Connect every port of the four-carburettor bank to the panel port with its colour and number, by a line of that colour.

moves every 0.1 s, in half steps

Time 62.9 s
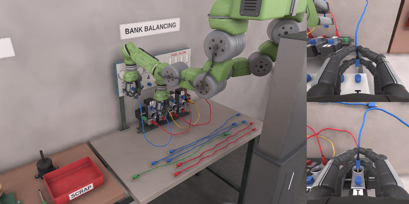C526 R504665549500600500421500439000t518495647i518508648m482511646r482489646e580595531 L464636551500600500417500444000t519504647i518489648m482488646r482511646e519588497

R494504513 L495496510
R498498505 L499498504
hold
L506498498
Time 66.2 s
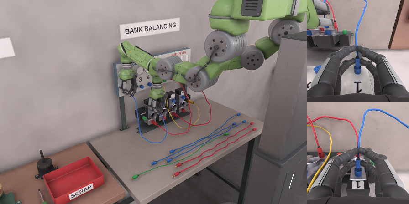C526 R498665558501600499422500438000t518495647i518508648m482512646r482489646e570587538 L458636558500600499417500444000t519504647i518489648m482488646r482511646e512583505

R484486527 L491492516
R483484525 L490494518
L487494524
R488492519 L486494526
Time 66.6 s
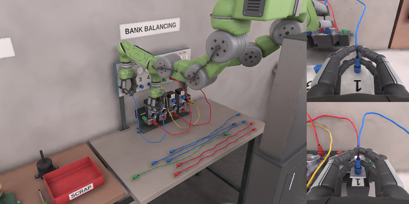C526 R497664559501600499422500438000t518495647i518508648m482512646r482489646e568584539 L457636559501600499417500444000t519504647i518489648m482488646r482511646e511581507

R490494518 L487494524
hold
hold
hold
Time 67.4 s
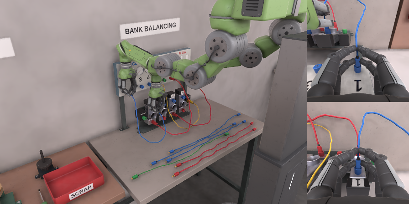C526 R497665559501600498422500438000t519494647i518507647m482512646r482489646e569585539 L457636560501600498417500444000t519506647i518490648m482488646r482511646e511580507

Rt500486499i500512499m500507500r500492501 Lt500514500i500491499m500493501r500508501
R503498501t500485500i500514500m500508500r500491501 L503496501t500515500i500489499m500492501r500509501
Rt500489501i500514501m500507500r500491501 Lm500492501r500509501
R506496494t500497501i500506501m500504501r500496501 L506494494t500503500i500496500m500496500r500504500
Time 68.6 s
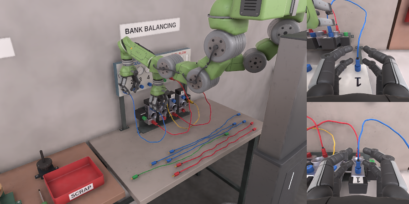C526 R500660555501600499422500438024t519480647i518520646m482520647r482480647e574588535 L460631556501600498417500444024t519520646i518480646m482480647r482520646e514580503

hold
hold
L506496498
hold
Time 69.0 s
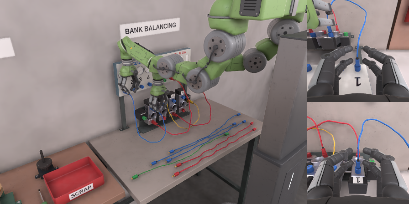C526 R500660555501600499422500438024t519480647i518520646m482520647r482480647e574588535 L460631556501600498417500444024t519520646i518480646m482480647r482520646e514580503

hold
R504498501
hold
hold
hold
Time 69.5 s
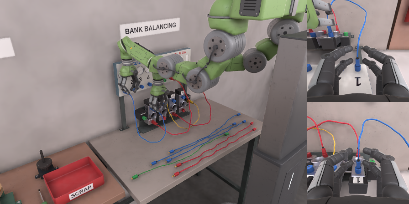C526 R500660555501600499422500438024t519480647i518520646m482520647r482480647e574588535 L460631556501600498417500444024t519520646i518480646m482480647r482520646e514580503

B497500500
B485500500
B469500500
B454500500
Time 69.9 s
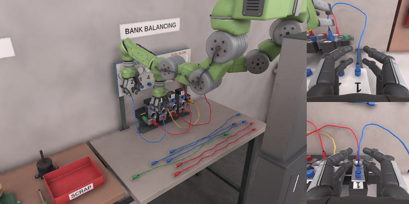C526 R504661550502600498422500438024t519480647i518520646m482520647r482480647e578588530 L463632551502600498417500444024t519520646i518480646m482480647r482520646e518580498

R514488485 B446500500
B442500500
B446500501
B455500501
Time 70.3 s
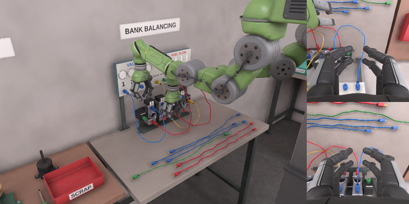C526 R520658528500600499422500438024t519480647i518520646m482520647r482480647e592588511 L480629528500600499417500444024t519520646i518480646m482480647r482520646e532580479

B469500500
B486500499
hold
hold
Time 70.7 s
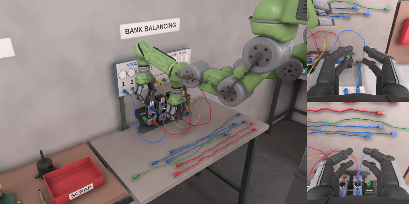C526 R522659525501600499422500438024t519480647i518520646m482520647r482480647e596588505 L482631526501600499417500444024t519520646i518480646m482480647r482520646e536580473

hold
hold
hold
hold
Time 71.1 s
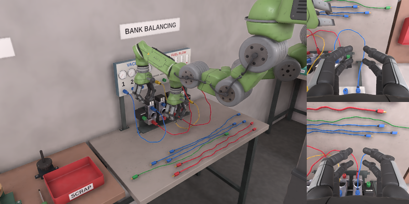C526 R522660525501600499422500438024t519480647i518520646m482520647r482480647e596588505 L481631526501600498417500444024t519520646i518480646m482480647r482520646e536580473

hold
hold
hold
hold
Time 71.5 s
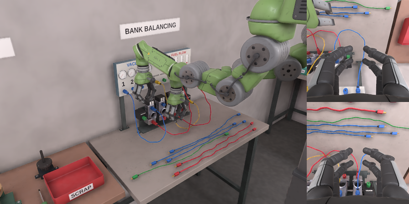C526 R522660525501600499422500438024t519480647i518520646m482520647r482480647e596588505 L482631526501600498417500444024t519520646i518480646m482480647r482520646e536580473

R521502505 L512496487
R542504511 L524492472500498500500
R569510521500508500500 L537490455501492502500
R586514529500516500500 L548488443500484500500
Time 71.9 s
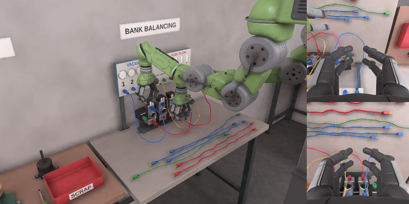C526 R532661529501600499419500441024t519480647i518520646m482520647r482480647e603593505 L486630519500600499419500441024t519520646i518480646m482480647r482520646e540582469

R598520538500524500500 L552490435500476500500
R599520540500530500500 L552492435500470500500
R597522540500532500500 L552496435499466498500
R596522538501532497500 L550498436497466499500e547514452
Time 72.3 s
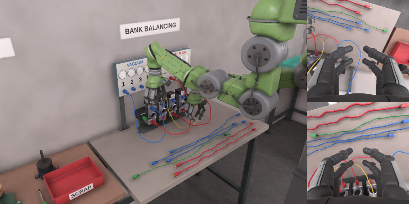C526 R552666537500600498409499459024t519480647i518520646m482520647r482480647e620601505 L497628506500600500434500425024t519520646i518480646m482480647r482520646e551584457

R598522538501534497500 L552502435497466499500e547524454
R598520538501534497500e537510498 L552510437499466498500e546534454
R598520538500532500500e562522491 L554520441499466498500e547536454
R598520538500532500500 L553532445497466499500e548540456
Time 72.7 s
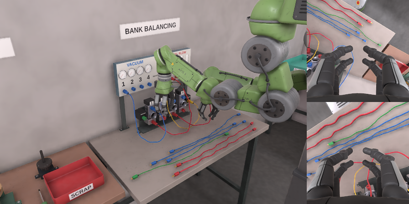C526 R573670545500600498402500483024t519480647i518520646m482520647r482480647e635605504 L507631493500600500454500411024t519520646i518480646m482480647r482520646e561591446

R598520538502532499500 L552546456497466499500
R594518539502532499500 L548558466499466498500
R596522538502532499500 L542568475499466498500
R596522538501532497500 L538572482500466500500
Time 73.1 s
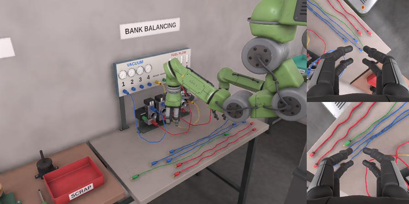C526 R593675553500600499400500506024t519480647i518520646m482520647r482480647e647609500 L517644487501600500478500403024t519520646i518480646m482480647r482520646e571599438

R502500499500500500500 L502500499500500500500
R460490482
hold
hold
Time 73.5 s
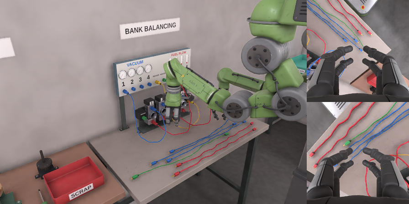C526 R590674552500600499400500504024t519481647i518520646m482519647r482480647e647609500 L516642487501600500475500403024t519520646i518480646m482480647r482520646e571599438

hold
R506498498
R518500502 L508508497
R531504510500502500500e506500498 L509524497500498500500e503522497
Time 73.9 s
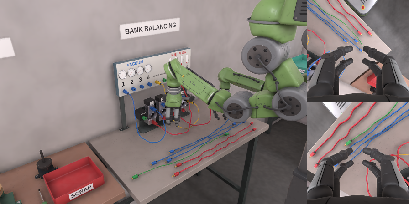C526 R592674553500600499400500503024t519481647i518520646m482519647r482480647e648609500 L516643487501600500475500403024t519520646i518480646m482480647r482520646e571599438

R554512521500508500500e521508493 L512544498500492500500e504516499
R576516529500516500500 L516560498500484500500
R502500499500500500500 L502498499500500500500
R467492484
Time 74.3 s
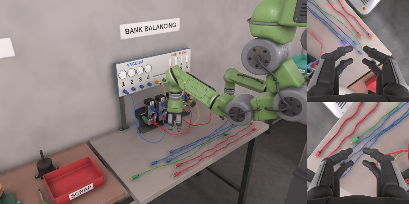C526 R600676556499600498400499508023t519481647i518520646m482519647r482480647e651610499 L518650487501600499479499402024t519520646i518480646m482480647r482520646e573602436

hold
hold
hold
R504500501 L502500499
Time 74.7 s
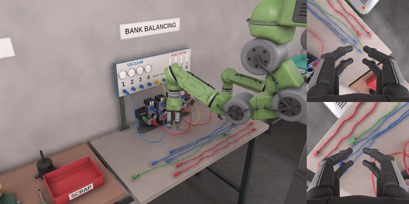C526 R596676555500600499400500506023t519481647i518520646m482519647r482480647e649610499 L517647487501600499477500403024t519520646i518480646m482480647r482520646e572601437

R517502505e500498500 L500510506e494518506
R533506510500502500500e504496499 L496524514500498500500e489526510
R557512518500510500500 L494544525500490500500
R576516529500518500500 L494562532501482502500
